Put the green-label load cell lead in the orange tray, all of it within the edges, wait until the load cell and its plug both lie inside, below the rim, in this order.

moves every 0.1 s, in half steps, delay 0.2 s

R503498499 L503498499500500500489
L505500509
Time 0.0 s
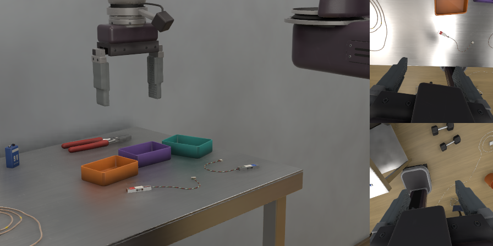C514 R602533629500600501582499557094e618427582 L474554514499600500582501557094e505435505

L509504524500498500490
L520510550500494500500
L530516581502490501489
L539524611501488503500
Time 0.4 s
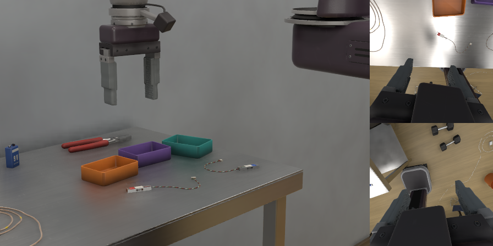C514 R602533629500600501582499557094e618427582 L476555520499600500581501559073e505436509

L545532633501486503490
L549538639502484501500
L548540634504484502489
L543542626506484502500
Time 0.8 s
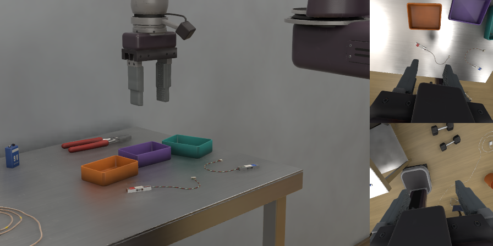C514 R602533629500600501582499557094e618427582 L484562546498600499575502567052e509442527

L540544618506484502490
L539546611504482500500
L536548603504482500487
L533552595504484502500
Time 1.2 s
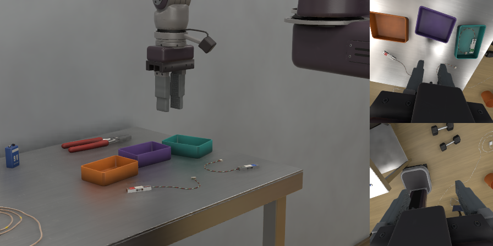C514 R602533629500600501582499557094e618427582 L493571571497600500566502575031e515454544

L529552584506484502500
L524550569506484501500
L520544554504486500500
R500498496 L514532539504492502500
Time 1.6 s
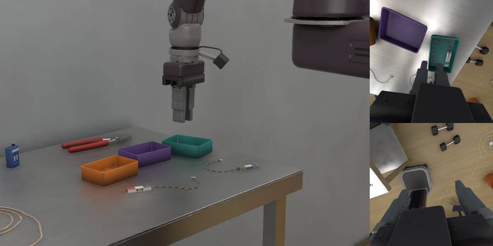C514 R602533629500600501582499557094e618427582 L499583589496600501556501583018e520468555

L508520523504494502500
L502510510
L501502503
hold
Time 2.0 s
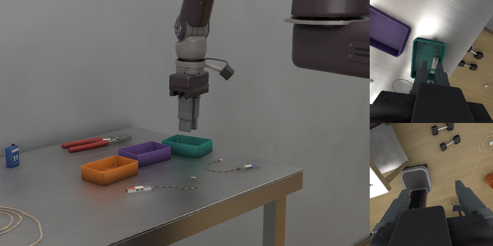C514 R602533629500600501582499557094e618427582 L501588595495600502552501586018e521474558

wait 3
L499498497
hold
L499496497
hold
hold
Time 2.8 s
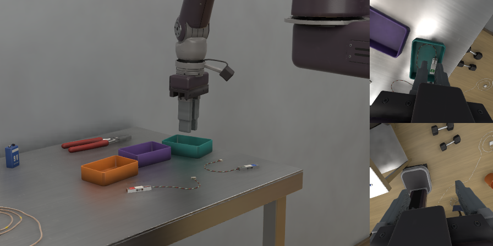C514 R602533629500600501582499557094e618427582 L501588596495600503552500585018e521474558

L499500497
L488508503502498505500
L476518509505496509500
L478526510506498507500
L487530505
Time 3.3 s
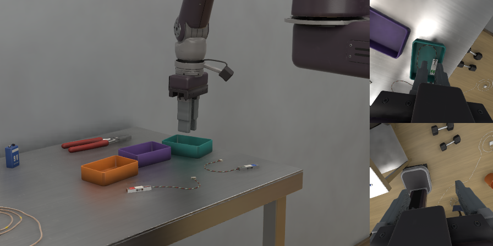C514 R602533629500600501582499557094e618427582 L499589596493600504551500586018e521476558

L494530504
L499526502
L503518499
L505510498
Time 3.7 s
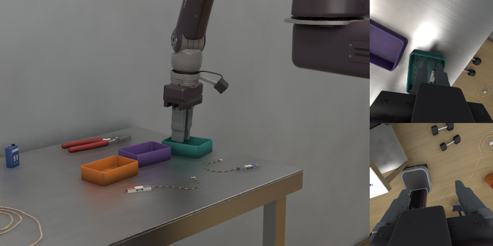C514 R602533629500600501582499557094e618427582 L496595598491599505551500586018e520483559

L507504488
L509500480
L506496485
L501492498
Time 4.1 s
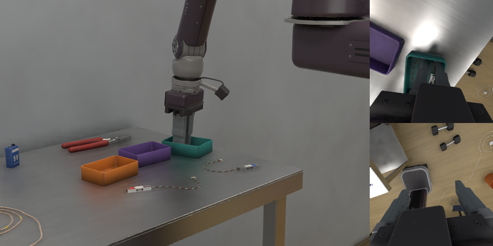C514 R602533629500600501582499557094e618427582 L497598597491599505551500586018e520483559

L502496505
L503500508
L502504505
L500504500
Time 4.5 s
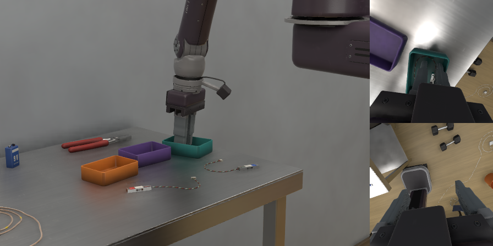C514 R602533629500600501582499557094e618427582 L498597597491599505551500586018e521483559

L497502492
L493500486
L490498483
L492498483500498500500
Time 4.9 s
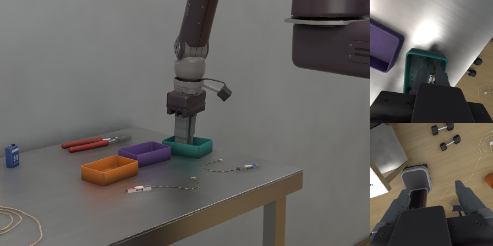C514 R602533629500600501582499557094e618427582 L498598597491599505551500586018e520484559

L496498489500486500500
L498498499498472499500
L503498503498466499500
L506498502499468497500
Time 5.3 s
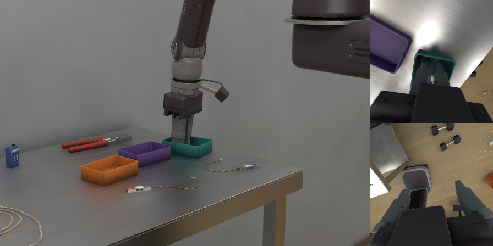C514 R602533629500600501582499557094e618427582 L496598594491599505545500589018e519483558

L504498500501480498500
L503498499500492500500
L502498496
hold
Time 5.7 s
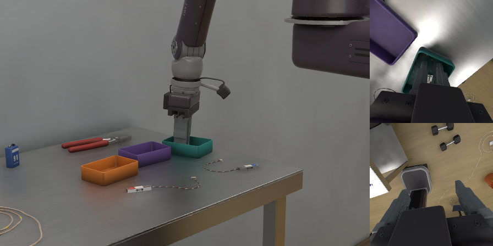C514 R602533629500600501582499557094e618427582 L497598595492600502527500596018e520484559

hold
L508500497501502498500
L515500496499502497500
L519500495499502497500
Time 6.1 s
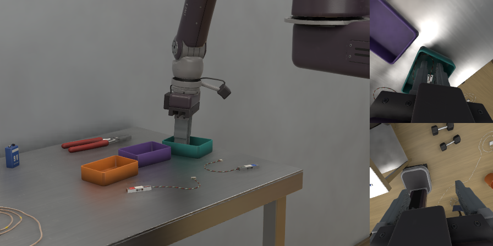C514 R602533629500600501582499557094e618427582 L497598595492600502527500596018e520484559

L520498494500500496500
L516498494
L509500495499500497500
L504500495
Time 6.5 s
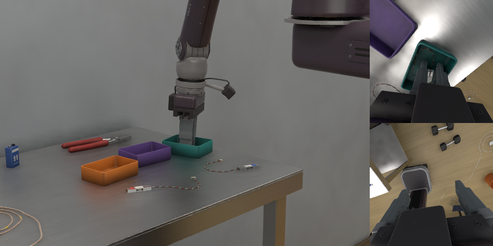C514 R602533629500600501582499557094e618427582 L501598594494600502528500596018e521483559

hold
hold
L501498498500500500482
hold
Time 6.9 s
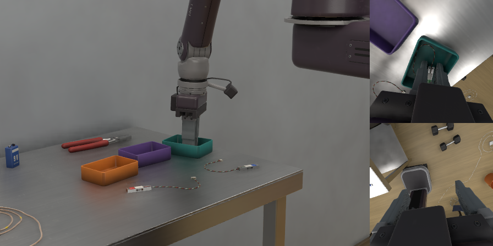C514 R602533629500600501582499557094e618427582 L502599594495600501528500596018e521483559

hold
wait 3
L501490498
L501480498
L501464498
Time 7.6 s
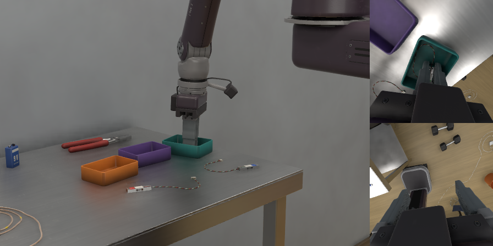C514 R602533629500600501582499557094e618427582 L502598594495600501528500596011e521483559

L501448498
L505430493
L513418490
L527412483
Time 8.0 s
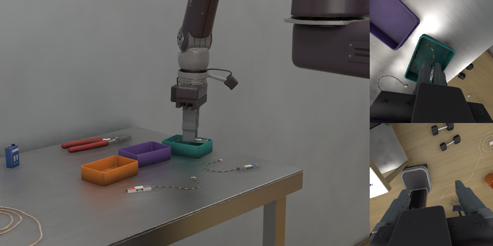C514 R602533629500600501582499557094e618427582 L502590594495600502528500596011e522473558

L536408477
L536408478
L526412481
L509424484498496499500
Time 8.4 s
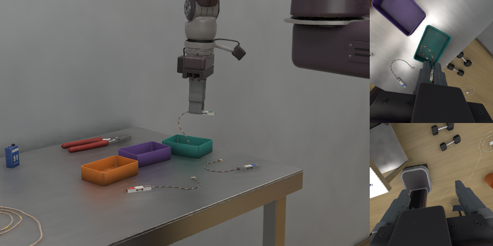C514 R602533629500600501582500557094e618427582 L508571591494600502528500596011e528455552

L492440483499490497500
L476458479499482497500
L465474474500474500500
L456488466500466500500
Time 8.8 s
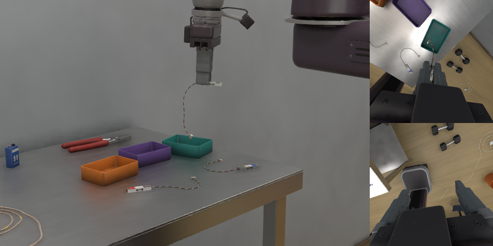C514 R602533629500600501582500557094e618427582 L508557587495600502523499597011e529445546

L448494458500460500500
L438498451498454499500
L430498446498448499500
L428498445499446502500
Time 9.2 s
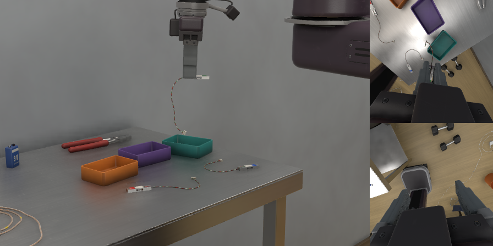C514 R602533629500600501582500557094e618427582 L499555580496600500497499600011e522444541

L428498445499444502500
L428498445499446502500
L430500446499448502500
L438502451499452502500
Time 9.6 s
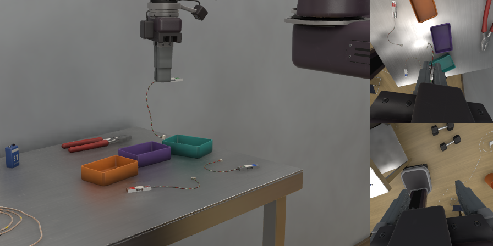C514 R602533629500600501582500557094e618427582 L483555569497600499459500591011e513444535

L448502460499458502500
L458504466497468501500
L468508473497476501500
L478508482499482502500
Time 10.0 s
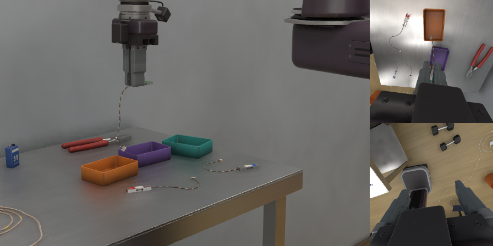C514 R602533629500600501582499557094e618427582 L471555559497600497431500573011e506447531

L488504488501490503500
L496500494499496502500
hold
hold
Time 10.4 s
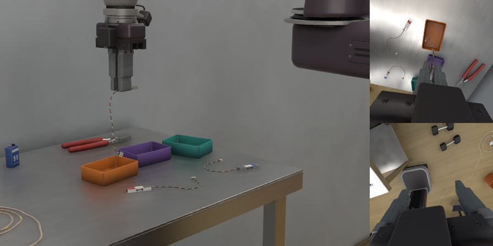C514 R602533629500600501582499557094e618427582 L466557556497600496424500564011e504448529

hold
L501500498
hold
hold
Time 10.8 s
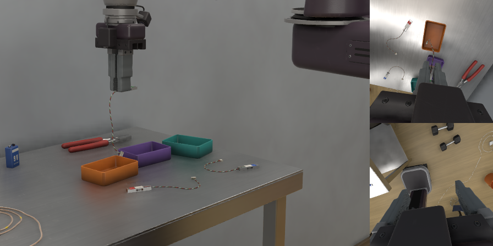C514 R602533629500600501582499557094e618427582 L466557556497600496424500564011e504448530

hold
hold
hold
hold
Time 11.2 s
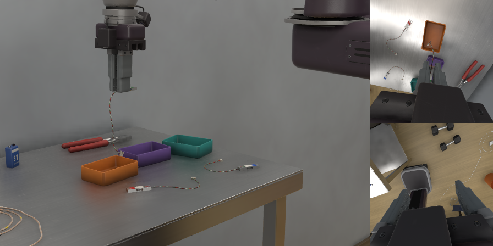C514 R602533629500600501582499557094e618427582 L466557556497600496424500564011e504448530

L506498501
L510498502500498500500
L511498505
L509500504
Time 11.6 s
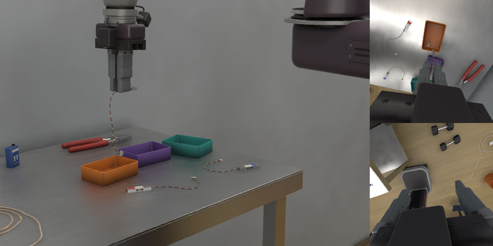C514 R602533629500600501582499557094e618427582 L467557556497600496423500564011e505448530

L508500501
L508502501
L506506502
L506514502
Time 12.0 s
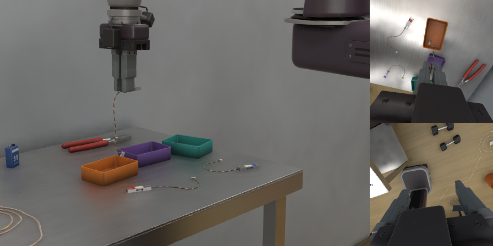C514 R602533629500600501582499557094e618427582 L468557557497600496423500564011e505448531

L504522500
L504528500502500501500
L507532499
L512536498
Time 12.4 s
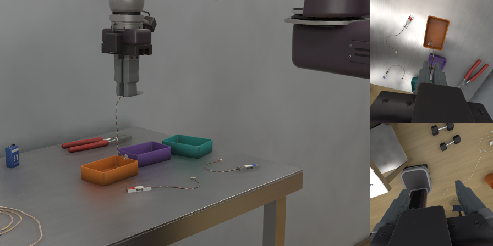C514 R602533629500600501582499557094e618427582 L469561558497600496423500564011e504451532

L512538497
L513540495
L512542492500498500500
L510544491500496500500
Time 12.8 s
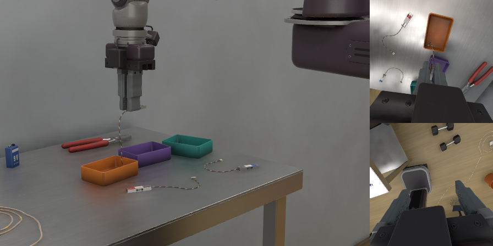C514 R602533629500600501582499557094e618427582 L471569558497600496423500564011e503456534

L503544488502494501500
L495546487502490501500
L489544486499490502500
L483544488499494502500
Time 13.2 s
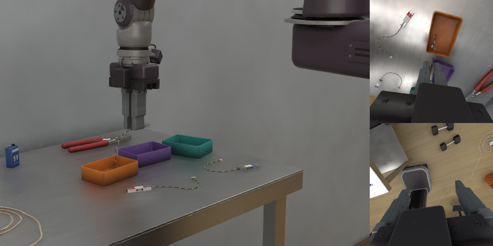C514 R602533629500600501582499557094e618427582 L472579556497600496421500561011e500464535

L479538489500496500500
L473528486
L469516482
L466508479
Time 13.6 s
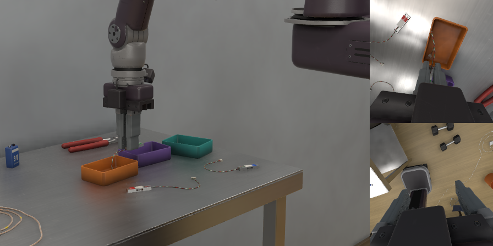C514 R602533629500600501582499557094e618427582 L468588553498600495418501557011e496472535

L466506479
L470506483
L481514489
L489522495
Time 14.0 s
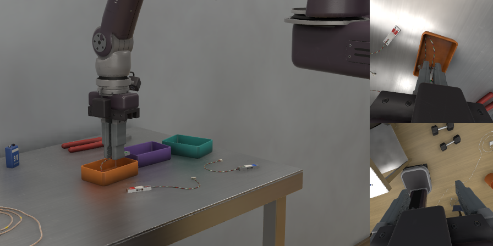C514 R602533629500600501582499557094e618427582 L461591549498600496418501557011e492475531

L496528500
L498526504
L501520503
L502512501
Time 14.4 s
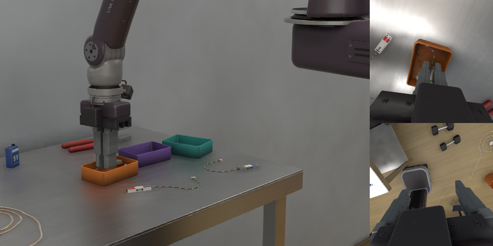C514 R602533629500600501582499557094e618427582 L458596549498600495418501557011e491481532

L502504501
L503500499
hold
hold
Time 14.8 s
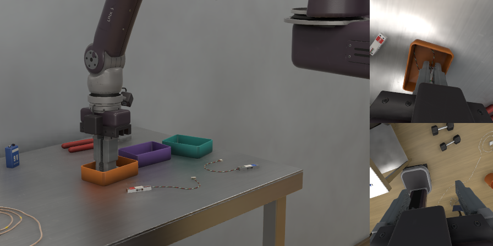C514 R602533629500600501582499557094e618427582 L458599549497600496418500557011e491483532

hold
hold
L504500500
hold
hold
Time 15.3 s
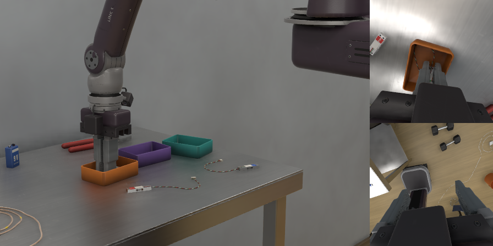C514 R602533629500600501582499557094e618427582 L458599550497600496418500557011e491483532

hold
L502500496500500500510
L502500496500500500505
hold
hold
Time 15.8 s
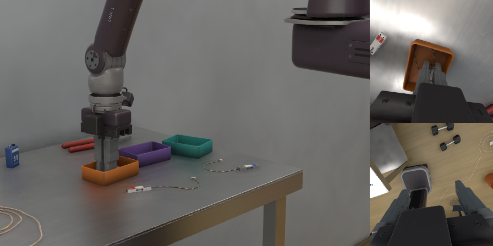C514 R602533629500600501582499557094e618427582 L458599549498600496418500557021e491483532

L502494501
L502488501
L503476499
L501464498
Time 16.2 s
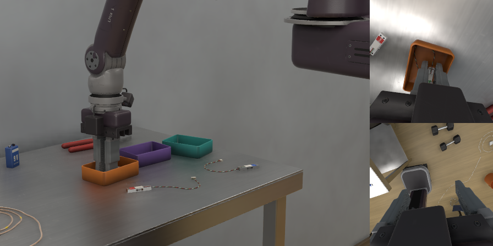C514 R602533629500600501582499557094e618427582 L458598550497600496418500557016e491482532

L502452501
L506442502
L509438504
L511436505
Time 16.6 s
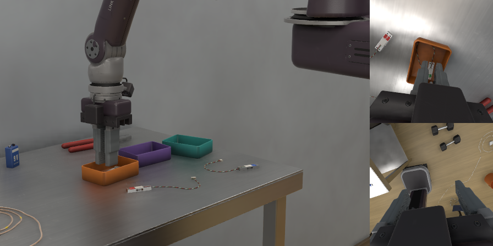C514 R602533629500600501582499557094e618427582 L459590550497600496418500557016e492473531

L512438503500500500540
L512446503500500500540
L511458505500500500540
L507472503498500499538
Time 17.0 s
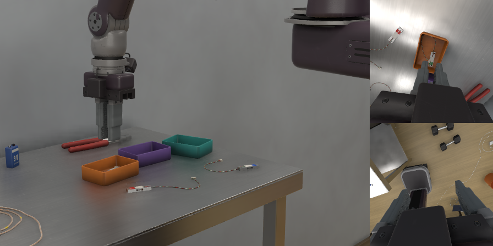C514 R602533629500600501582499557094e618427582 L461578551497600496418499557043e496463530

L504484500
L503494499
hold
hold
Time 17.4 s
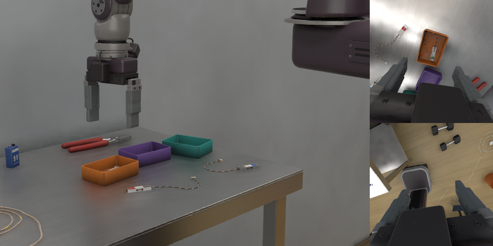C514 R602533629500600501582499557094e618427582 L462573551497600495418500557094e497460530

hold
hold
hold
hold
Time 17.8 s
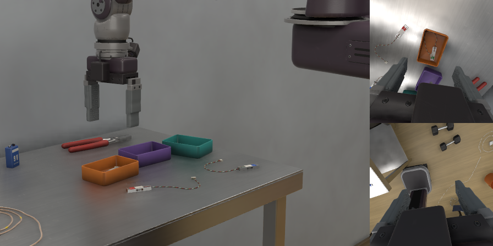C514 R602533629500600501582499557094e618427582 L462573551497600495418500557094e497460530

hold
hold
hold
hold
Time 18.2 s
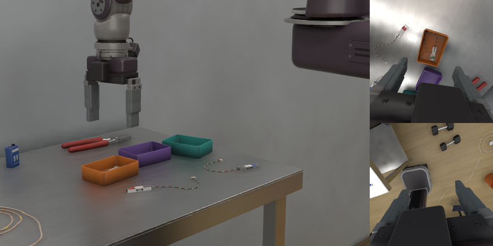C514 R602533629500600501582499557094e618427582 L462573551497600495418500557094e497460530

hold
hold
hold
hold
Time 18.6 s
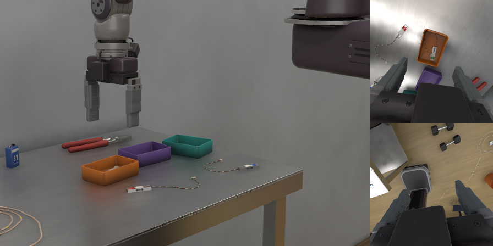C514 R602533629500600501582499557094e618427582 L462573551497600495418500557094e497460530

hold
hold
hold
hold
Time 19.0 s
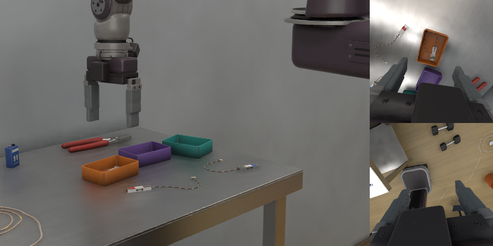C514 R602533629500600501582499557094e618427582 L462573551497600495418500557094e497460530

done
